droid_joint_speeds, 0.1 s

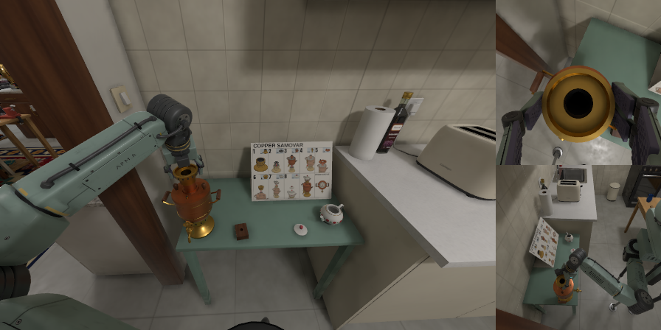R joints -89 105 67 110 -92 -92 125, 671 274 307, 35 22 -91, 53 -85 0, 80. Torso joints 600. Base. Camera 244 10 647, 82 9 -57, 11 -99 0

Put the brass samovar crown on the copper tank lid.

[0.00, -0.03, 0.03, 0.02, 0.03, 0.02, -0.01, 0.46, 0.000, 0.000, 0.000, 0.00]
